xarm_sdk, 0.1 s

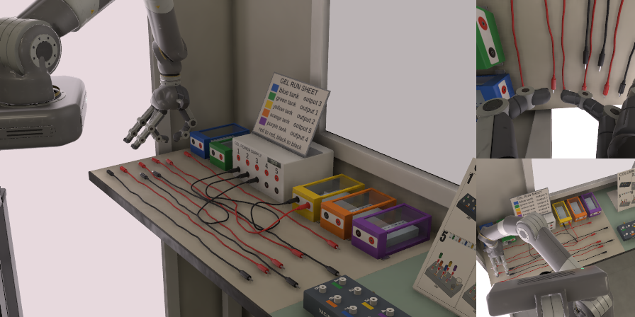R 371 533 863, -4 -2 -100, -94 -34 4, 15, tips 0 -21 158, 30 124 158, 0 18 160, -30 125 157. Base. Camera 293 -1493 1590, 13 92 -36, 99 -14 -1
arm.set_servo_cartesian([370.6, 532.7, 863.0, 177.4, -0.2, -69.9])
arm.set_gripper_position(85)
arm.move_thumb(0.0, -20.5, 158.0)
arm.move_index(30.3, 124.2, 157.5)
arm.move_middle(0.0, 17.9, 159.8)
arm.move_ring(-30.3, 124.7, 156.9)
base.move(0.0, 0.0, 0.0)

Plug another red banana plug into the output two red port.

arm.set_servo_cartesian([370.7, 532.9, 858.7, 177.5, -0.2, -70.0])
arm.move_thumb(0.0, -20.9, 158.1)
arm.move_index(30.3, 124.8, 157.2)
arm.move_middle(0.0, 18.7, 160.4)
arm.move_ring(-30.3, 124.6, 157.0)
base.move(-0.1, 0.0, 0.0)
